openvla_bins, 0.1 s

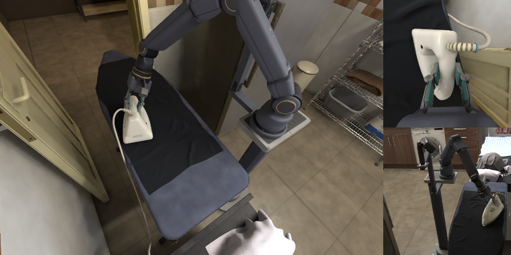R -227 -73 669, -39 78 49, -84 -9 -53, 31. Camera 1490, 8 -59 -80

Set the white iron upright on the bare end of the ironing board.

129 124 122 128 128 128 0
